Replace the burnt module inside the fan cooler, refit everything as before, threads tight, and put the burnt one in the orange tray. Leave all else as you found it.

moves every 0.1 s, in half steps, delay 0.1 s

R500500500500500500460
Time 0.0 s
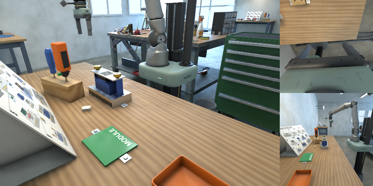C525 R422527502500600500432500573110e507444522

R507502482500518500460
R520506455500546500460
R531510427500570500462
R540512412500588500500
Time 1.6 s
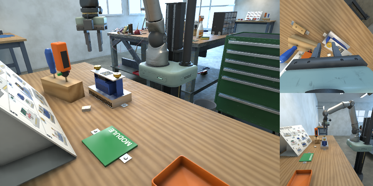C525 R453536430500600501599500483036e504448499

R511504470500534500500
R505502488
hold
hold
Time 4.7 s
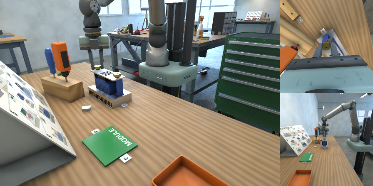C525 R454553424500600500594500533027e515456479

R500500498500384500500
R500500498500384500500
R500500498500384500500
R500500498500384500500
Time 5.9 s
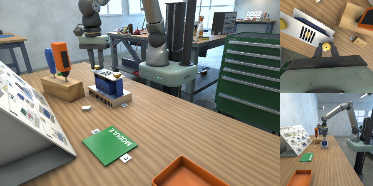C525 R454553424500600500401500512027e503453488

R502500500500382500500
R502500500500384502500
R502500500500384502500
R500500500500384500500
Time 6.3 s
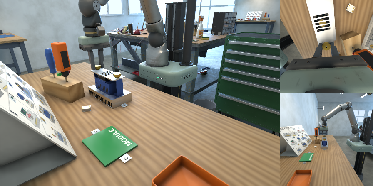C525 R454553424500600500429500430027e499453491

R500500500500384500500
R500500500500384500500
R500500500500384500500
R500500500500384500500
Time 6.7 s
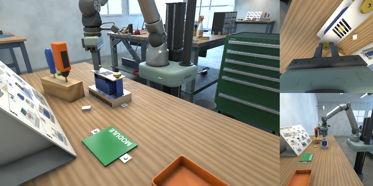C525 R454553424500600500510500400027e495453494

R500500500500388500500e490502510
R500500500500416500500
R500500500500446500500
R500500500500460500500
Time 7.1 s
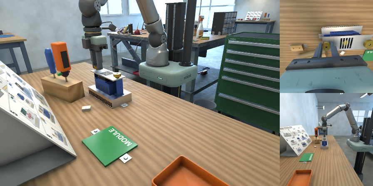C525 R454553424500600500573500432027e492454496

R500500500500462500500e475504515
R500502500500462500500e445514532
R500500500500466500500e426522541
R500500500500478500500e447518530
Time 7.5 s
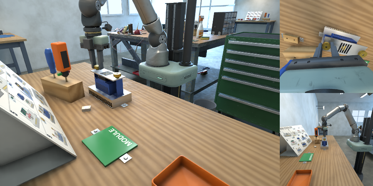C525 R454553424500600500590500456027e485455499

hold
hold
R500500500500550500510
R500500500500600500508
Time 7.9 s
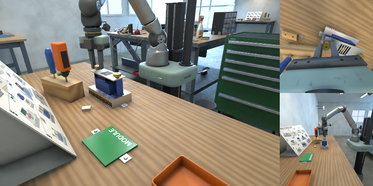C525 R454553424500600500590500457029e479457503

R500498498498614500500
R500500500498616500500
R500500500500618500500
R500500500500616500500
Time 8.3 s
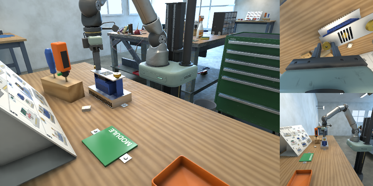C525 R454553424500600500525500403035e485455500

R500500500500616500500
R500500500500616500500
R500500500500616500500
R500500500500616498500
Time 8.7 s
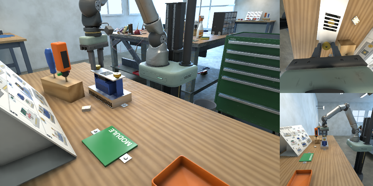C525 R454553424499600500440499420035e490454497

R500500500500616498500
R500500500500616500500
R502500500500616500500
R500500500500616500500
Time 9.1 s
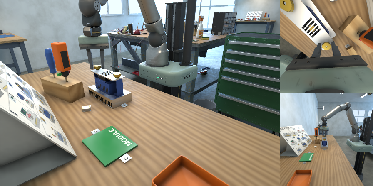C525 R454552424500600500400500497035e494453494

R498500500500616500500
R500500500500616500500
R502500500500616500500
R500500498500616500500
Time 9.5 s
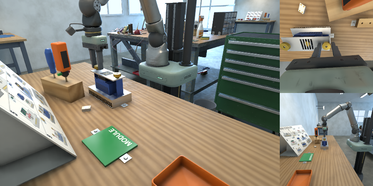C525 R454552424500600500435500576035e498453492

R500500500500616498500
R500500500500616498500
R500500500500616500500
R500500500500616500500
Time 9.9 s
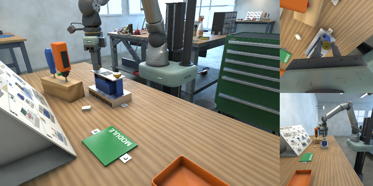C525 R454552424500600500519500598035e501453489

R500500500500616500500
R500500500500616500500
R500500500500616500500
R500500500500616500500
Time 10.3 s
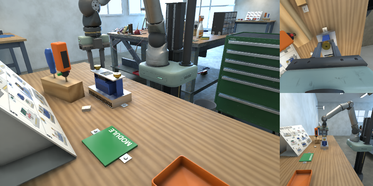C525 R454552424500600500589500546035e505453486

R500500500500616500500
R500500500500610500500
R500500500500584500500
R500500500500556500500
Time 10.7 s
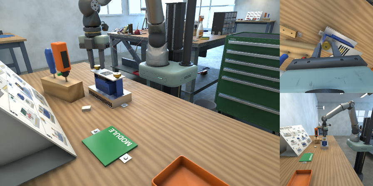C525 R454552424500600500594500465035e509454483

R500500500500544500500
R500502500500540500500e519506485
R500504500502540500500e546518460
R500500500500532500500e556522454
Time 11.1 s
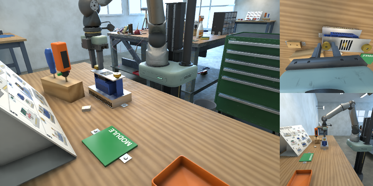C525 R454553424500600500573500431035e515456478

R502498498500516502500
hold
R498500502
hold
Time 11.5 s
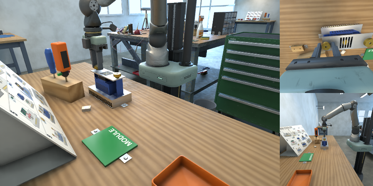C525 R454553424499600500568500426035e520457475

R500500500500476500465
R500500500500430500500
R500500498500396500500
R500500498500386498500
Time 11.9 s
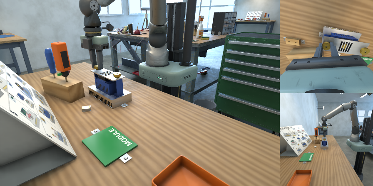C525 R454553424499600500589501455025e518457477

R500500498500384498500
R500500498500384500500
R500500498500384500500
R502500498500382500500
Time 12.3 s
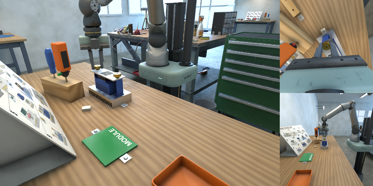C525 R454553424500600500591500541025e512455481

R502500498500384500500
R502500498500384500500
R502498498500382500500
R502498500500384498500
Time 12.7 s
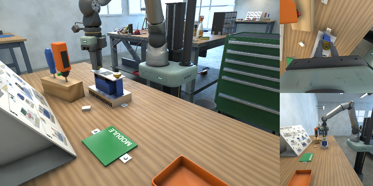C525 R454552424500600500525500597025e508454485

R502498500500384500500
R502498500500384500500
R502498500500384500500
R502498500500384500500
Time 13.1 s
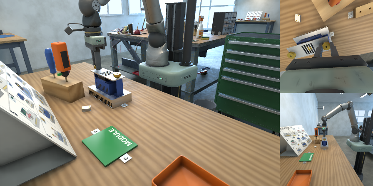C525 R454552424500600499440500580025e504453488

R502498500500384500500
R502498500500382500500
R502498500500384500500
R502498500500384500500e490500506
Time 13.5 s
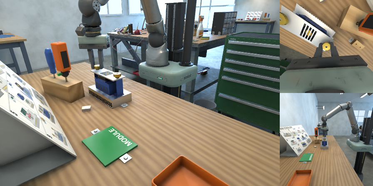C525 R454552424500600500400500503025e500453490

R500498500500384502500
R500498500500384502500
R500498500500384500500
R500498500500384500500
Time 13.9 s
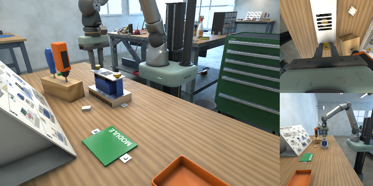C525 R454552424500600500444500417025e496453493

R500498500500382500500
R500498500500384500500
R500498500500384500500
R500498500500384500500
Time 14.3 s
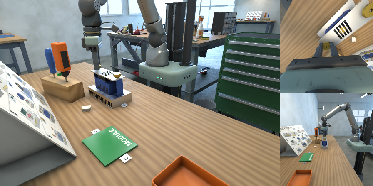C525 R454552424500600500519500402025e493453495

R500498500500398500500
R500498498498428500500
R500498498498452500500
R500498498500460500500
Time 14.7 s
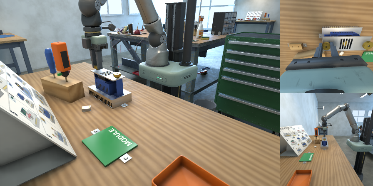C525 R454552424500600500576500435025e489454497

R500500498500460500500e471508517
R502500500500460500500e438520535
R500498498498472500500e442520533
hold
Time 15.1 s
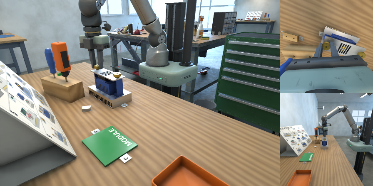C525 R454552424500600500592500460025e482456501

hold
R500500500500500500500
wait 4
R500500500500550500510e498500502
R500498498500600500500
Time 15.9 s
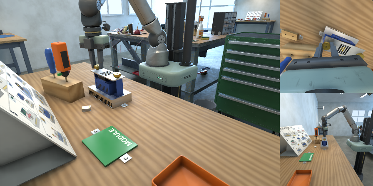C525 R454552424500600500593500463025e479457503

R500498500500616500500
R502500500500616500500
R500500500500616500500
R500500500500616500500
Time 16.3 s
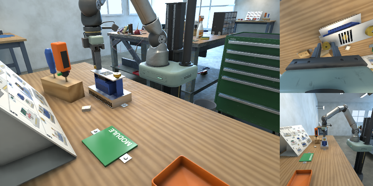C525 R454552424500600500536500407035e483456501

R500500500500616500500
R500500500500616500500
R500500500500616500500
R500500500500616500500
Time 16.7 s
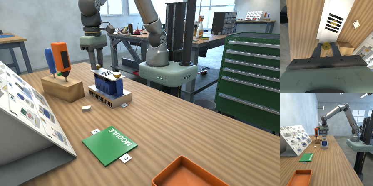C525 R454552424500600500449500414035e488454498

R500500500500616500500
R500500500500616500500
R500500500500616500500
R500500500500616500500
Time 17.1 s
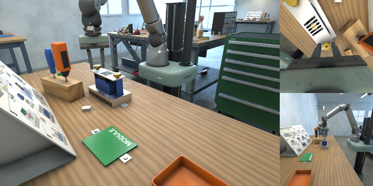C525 R454552424500600500401500486035e493453495

R500500500500616500500
R500500500500616498500
R500500500500616498500
R500500500500616500500
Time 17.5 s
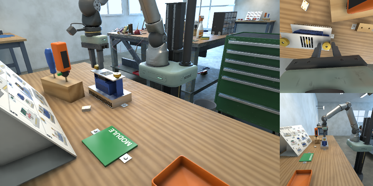C525 R454552424500600500427500568035e497453492

R500500500500616500500
R500500500500616500500
R500500500500616500500
R500500500500616500500
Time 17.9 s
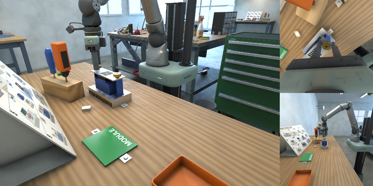C525 R454552424500600500508500600035e501453490

R500500500500616500500
R500500500500616500500
R500500500500616500500
R500500500500616500500
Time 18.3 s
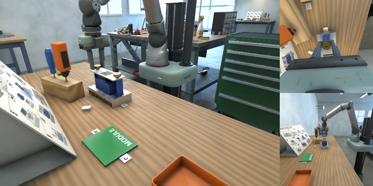C525 R454552424500600500583500556035e505453487

R500500500500616500500
R500500500500612500500
R500500500500584500500
R500500500500556500500
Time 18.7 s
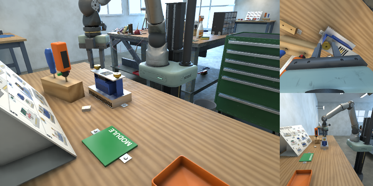C525 R454552424500600500596500472035e508454484

R500500500500544500500
R500502500500542500500e525508479
R500502500500540500500e556520454
R502500498500532500500e560522451
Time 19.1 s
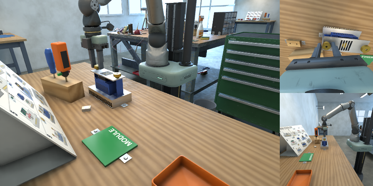C525 R454552424500600500578500437035e512454482

hold
hold
R498500502500500500500
hold
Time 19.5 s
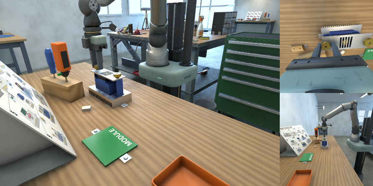C525 R454552424500600500568500427035e519457475

R500500500500478500465
R500500500500430500500
R500500500500396500500
R500500500500386500500
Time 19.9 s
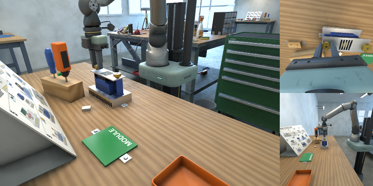C525 R454552424500600500584500446027e517456477

R500500500500384500500
R500500500500382500500
R500500500500384500500
R500498500500384500500
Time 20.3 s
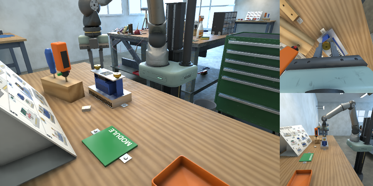C525 R454552424500600500595500531027e512455481

R500498500500384500500
R502498500500384500500
R502498500500384500500
R502498500500384500500
